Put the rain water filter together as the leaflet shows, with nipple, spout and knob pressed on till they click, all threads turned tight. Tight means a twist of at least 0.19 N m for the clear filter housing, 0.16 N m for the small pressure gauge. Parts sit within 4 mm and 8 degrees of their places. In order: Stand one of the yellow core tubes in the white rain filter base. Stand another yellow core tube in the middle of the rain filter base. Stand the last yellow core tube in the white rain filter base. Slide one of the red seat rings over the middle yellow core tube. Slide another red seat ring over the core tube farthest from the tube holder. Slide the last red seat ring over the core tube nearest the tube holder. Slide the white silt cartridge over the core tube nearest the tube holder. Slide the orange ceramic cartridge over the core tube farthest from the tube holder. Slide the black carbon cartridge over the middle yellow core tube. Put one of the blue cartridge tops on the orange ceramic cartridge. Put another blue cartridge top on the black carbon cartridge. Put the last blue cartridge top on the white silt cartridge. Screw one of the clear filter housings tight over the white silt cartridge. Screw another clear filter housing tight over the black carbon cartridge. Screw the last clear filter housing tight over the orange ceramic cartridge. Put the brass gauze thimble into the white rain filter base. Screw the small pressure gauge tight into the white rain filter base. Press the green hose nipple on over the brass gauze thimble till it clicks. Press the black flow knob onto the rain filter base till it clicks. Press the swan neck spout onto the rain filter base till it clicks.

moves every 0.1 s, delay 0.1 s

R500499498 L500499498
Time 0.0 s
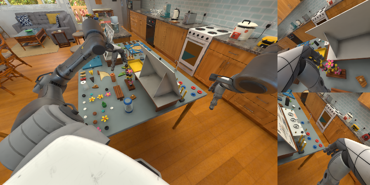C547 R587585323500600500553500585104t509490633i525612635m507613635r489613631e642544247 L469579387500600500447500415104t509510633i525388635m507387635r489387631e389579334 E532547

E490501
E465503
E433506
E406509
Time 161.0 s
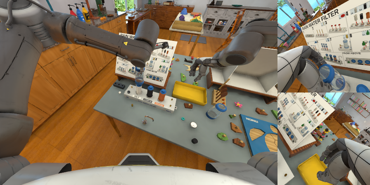C550 R579586354499600501499499600030t515527634i526574636m507573635r489543571e641510272 L501580366500600500535500406051t513484634i526416636m507418635r489453560e421518331 E500550

Lt499483497
Lt499483497
Lt499483497
R498499498 L498499498t499483498
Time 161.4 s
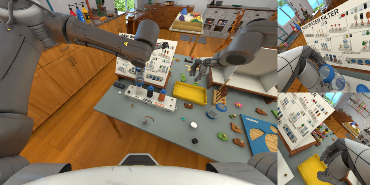C550 R579586354499600501500499600030t515527634i526574636m507573635r489543571e641510272 L501581365500600500534500406051t513484634i526416636m507418635r489453560e421518331 E500550

R497499498 Lt499483498
Lt499483498
Lt499483497
Lt499483497
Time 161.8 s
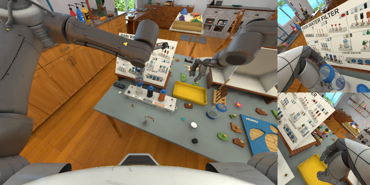C550 R579586354499600501500499600030t515527634i526574636m507573635r489543571e642510272 L501581365500600500534500406051t513484634i526416636m507418635r489453560e421518331 E500550

Lt499483497
L497501499500499499500t499483498
L494505500501499498500t499483498
L494509500501500498500t499483498
L497512499t499483497
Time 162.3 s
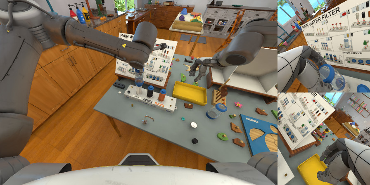C550 R579586354499600501500499600030t515527634i526574636m507573635r489543571e641510272 L500583366502600500535500406051t513484634i526416636m507418635r489453560e419519331 E500550

L499520499t499483497
L500529499t499483497
L499533499t499483498
L499533499t499483498e501520504
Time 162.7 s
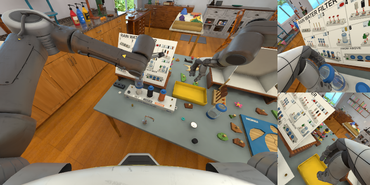C550 R579586354499600501500499600030t515527634i526574636m507573635r489543571e641510272 L500593366502600500535500406051t513484634i526416636m507418635r489453560e419525333 E500550

L498529498t499483498
L499523498t499483497
L499516498t499483497
L499510499t499483497
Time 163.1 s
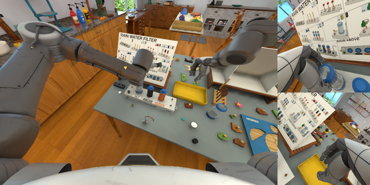C550 R579586354499600501500499600030t515527634i526574636m507573635r489543571e642510272 L500604365502600500535500406051t513484634i526416636m507418635r489453560e420533334 E500550

L499506499t499483498
L499505499t499483498
Lt499483498
L499500499t499483497
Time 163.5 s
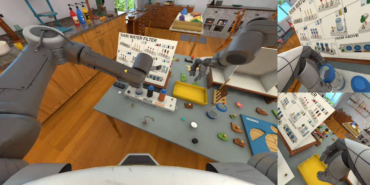C550 R579586354499600501500499600030t515527634i526574636m507573635r489543571e642510272 L500607366502600500535500406051t513484634i526416636m507418635r489453560e420536334 E500550

Lt499483497
Lt499483497
L499499499500501500500t499483498
L499499499500518501500t499483498
L499499499500541502500t499483498e469495491
L499500498500553501500t499483497
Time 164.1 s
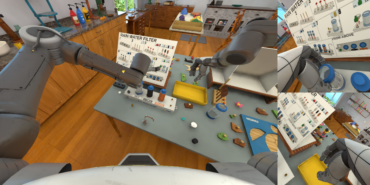C550 R579586354499600500500500600030t515527634i526574636m507573635r489543571e641510272 L499607366501600500517500401051t513484634i526416636m507418635r489453560e418536334 E500550

L499500498500556500500t499483497e457494484
L499500498500556500500t499483497
L499500498500554499500t499484498e476484487
L499499498500538498500t499485498i499511499
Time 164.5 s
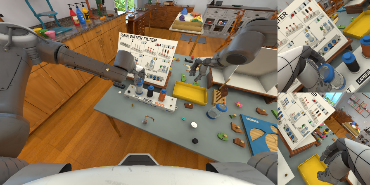C550 R579586354499600501499499600030t515527634i526574636m507573635r489543571e642510272 L500608366499600500440499420050t513483634i526415636m507417635r489453560e402532328 E500550

L498499498500516498500t499485498
Lt499484497
Lt499485497
Lt499487498i499510499m500507499
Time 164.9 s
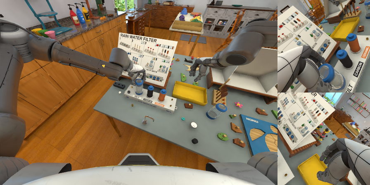C550 R579586354499600500500500600030t515527634i526574636m507573635r489543571e642510272 L500608366500600500423501437050t513482634i526415636m507416635r489453560e399528325 E500550

Lt499495500i499504500m500503500
Lt500501500i499500500m500500499
L499499498i500499500m500500499
L499499498500499500500t500501500m500500499
L496497501505486497500t500501500m500499500
L493494505513470493500t500502500i500499500m500498500
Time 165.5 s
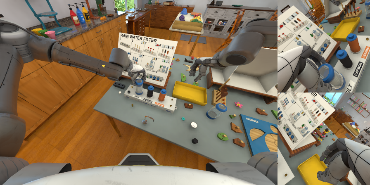C550 R579586354499600501500499600030t515527634i526574636m507573635r489543571e642510272 L500608366501600501425501434054t513484634i526413636m507414635r489453560e398529325 E500550

L491493506518461489500t499505500i500495500m500495501r500501502
Re499500503 L491492505519459488500i500496500r500503506e506548505
L491493515513472491500r500503507e510528505
L493496528506488496500r500502507e506509503
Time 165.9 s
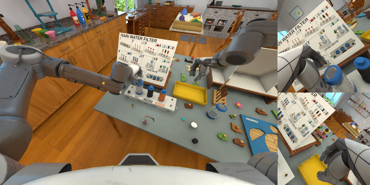C550 R579586354500600501500499600030t515527634i526574636m507573635r489543571e642510272 L497605370508596527470528409064t512489634i526409636m507410636r489455564e396547326 E500550

L504499533t500497500r500501505e512502506
L520500530t501495500e525502512
L533499514t501494500r500500502e534503515
L540499493e536504514
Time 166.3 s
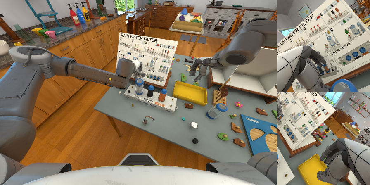C550 R579586354500600500499500600030t515527634i526574636m507573635r489543571e642509272 L501604383508595529475530408063t512489634i526409636m507410636r489457570e402548328 E500550

R501498497500500500500 L532499475
L518500464t499506500
L498501462t499509500
L480501466t498512501e486502495
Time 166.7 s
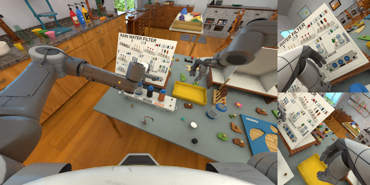C550 R579586353499600500500500600030t515527634i526574636m507573635r489543571e641510272 L511604373508595530475531408055t514480633i526409636m507410636r489457571e411551332 E500550

L467501481t498513500
L458502498t498513500
L463503515
R499500501 L475501527t500499500e481495491
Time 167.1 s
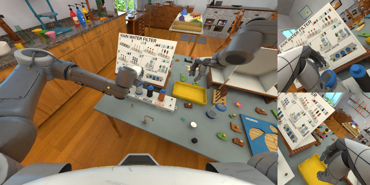C550 R579586354500600500499500600030t515527634i526574636m507573635r489543571e641510273 L499605368508595530476531408069t511495634i526409636m507410636r489457571e402551329 E500550

L494499532t501496500e499493500
L510499533t501495500e514496507
L524499522t501495500
L536498507t501493501
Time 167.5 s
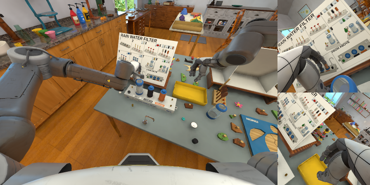C550 R579587354500600500500500600030t515527634i526574636m507573635r489543571e642510272 L498605382508595529475530408068t511493633i526409636m507410636r489457571e400549328 E500550

L537500486
L529500470e526504509
L512500462t499508500
L494501460t498511500
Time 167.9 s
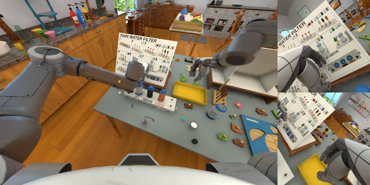C550 R579587353499600500500500600030t515527634i526574636m507573635r489543571e641510272 L511605376508595530475531408054t514480634i526409636m507410636r489457571e411550332 E500550

L476501471t498514500
L463501485t498514500e468500488
L460502504t499509500e465495486
L467503519e473495488
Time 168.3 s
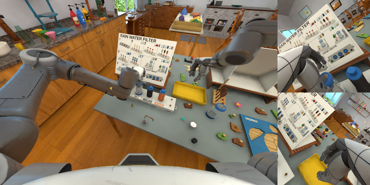C550 R578586354500600501499499600030t515527634i526574636m507573635r489543571e641510273 L501605367508595530476531408069t511494634i526409636m507410636r489457571e404552330 E500550

L482501529t500499500e487496494
L496499534t501495500e501496501
L514498529t501494500e517499508
L529499519t501493500e531502514
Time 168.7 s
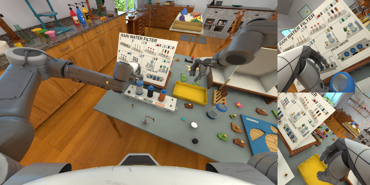C550 R579586354500600500500500600030t515527634i526574636m507573635r489543571e642510272 L496606380508595529475530408068t511494634i526409636m507410636r489457571e398549327 E500550

L536499501
L536500481t500499500
L524499467
L507500460t499508500e508506502
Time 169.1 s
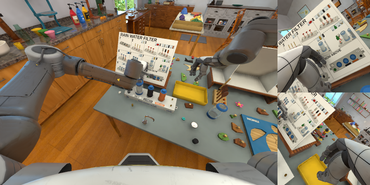C550 R579586354500600500500500600030t515527634i526574636m507573635r489543571e641509271 L510605379508595529475531408056t513481634i526409636m507410636r489457571e410549331 E500550

L487501462t498511500e492501497
L470502469t498514500
L461502489t498512500
L461502510t499507500
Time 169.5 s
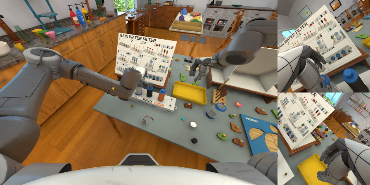C550 R578586354499600500500500600030t515527634i526574636m507573635r489543571e641510273 L504605366508595530476531408065t512490634i526409636m507410636r489457571e407551331 E500550

L469501526t500501500e474494488
L478500535t500497500e483493492
L500499536t501495500e505495503
L523499531e527500513
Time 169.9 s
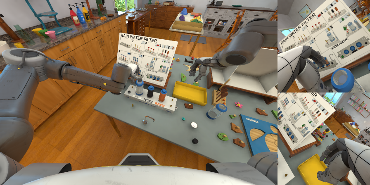C550 R579586354500600500499500600030t515527634i526574636m507573635r489543571e642509272 L494606378508595529475531408067t512493634i526409636m507410636r489457571e396549326 E500550

L537498513e537504516
L540499491e536505514
L535500472
L526500460
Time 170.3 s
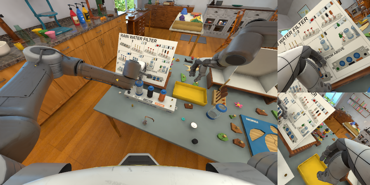C550 R579587354500600500500500600030t515527634i526574636m507573635r489543571e642509272 L508606381508595529475531408057t513482633i526409636m507409636r489457571e408550331 E500550

L504499457t498510501
L482500459500499500500t498509501e488502496
L476502476493486500500t500502500
L481505496484470499500
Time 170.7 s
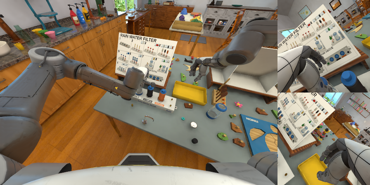C550 R579586354500600500499500600030t515527634i526574636m507573635r489543571e641509272 L508606366507595529478530407066t512491634i526409636m507410636r489457571e410552332 E500550

L487507504479461499500t500498500e529503508
L488507504479460500500e528503507
L491503500485472501500t500499500
hold
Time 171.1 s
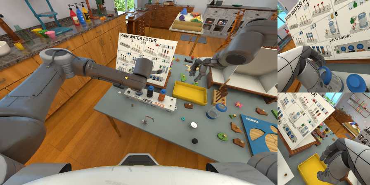C550 R579587354499600500500500600030t515527634i526574636m507573635r489543571e641510272 L502610366501600503530502405064t512490634i526409636m507409636r489457571e418553334 E500550

L497499497
hold
L499499499
hold
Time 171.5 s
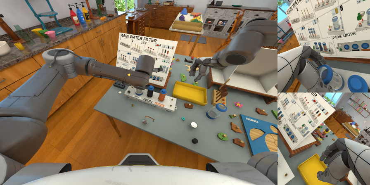C550 R579586354500600500499500600030t515527634i526574636m507573635r489543571e642510272 L501610366500600500534500406063t512489634i526409636m507409636r489457571e421554335 E500550

L499499500500499500500
hold
L498499500
hold
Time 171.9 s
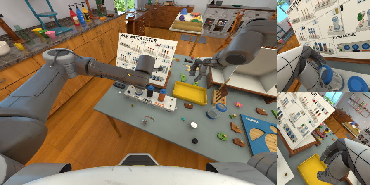C550 R579586354500600500500500600030t515527634i526574636m507573635r489543571e641510272 L501610366500600500535500406063t512489634i526409636m507409636r489457571e421554335 E500550

L499500499
hold
Lt500497500i500501500m500503500
Lt501495500i500503500m500505500
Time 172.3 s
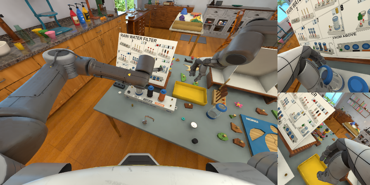C550 R579586354500600500499500600030t515527634i526574636m507573635r489543571e641510272 L501610366500600500535500406063t512489634i526409636m507410636r489457571e421554335 E500550

Lm500505499
L499500499t500501500i500504500m500506500
Lt500501500i500504500m500505500
Li500505499m500499500
L499499498500508500500i500506500m500499500
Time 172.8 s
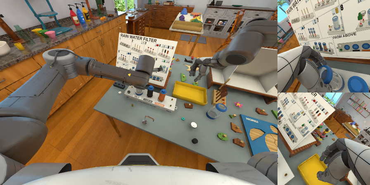C550 R579586354500600500500500600030t515527634i526574636m507573635r489543571e641510272 L501610366500600500535500406056t512487634i526414636m507416636r489457571e421554335 E500550

L499498498500529500500i500506500
L499498497500546499500i500505500e459491489
L498499497500552499500t500496500i499502500m500502500
L498499497500553499500t501487499i499506499m500506499r500500498e459489485
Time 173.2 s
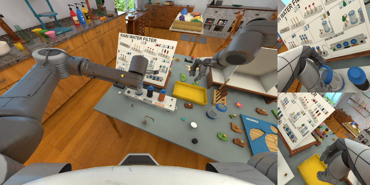C550 R579586354499600500500500600030t515527634i526574636m507573635r489543571e641510272 L501610366499600500498500400054t512488634i526419636m507415636r489457571e411552332 E500550

L498499497500554499500t502478497i499511498m500510497r500500497
L498498497500546499500t502475496i499514497m500511497r500500497
L498498499500525498500t501476496m500511497r500500497
L498498499500508498500t502475496i499516497m500513497r500500497
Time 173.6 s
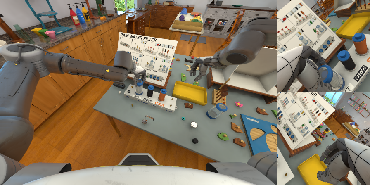C550 R579586354500600500499500600030t515527634i526574636m507573635r489543571e642510272 L501609365499600500431499428050t513484634i526419636m507417635r489457569e398545327 E500550

Lt502474495r500500497
L499498499t501475495r500500497
Lt501485498i499510498m500508498r500500499
Lt500497500i500502500m500501500r500500501
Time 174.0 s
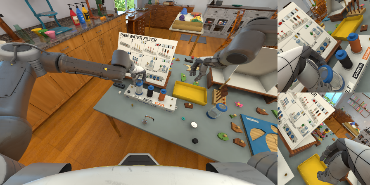C550 R579586354500600500500500600030t515527634i526574636m507573635r489543571e642510272 L501609365500600500427500432050t513484634i526419636m507417635r489457564e396545326 E500550

L499497499t500501500i500499500m500499500r500500502
hold
L499498499500492500500i500499500m500499500
L499500499500472500500t500501500i500499500e513509507
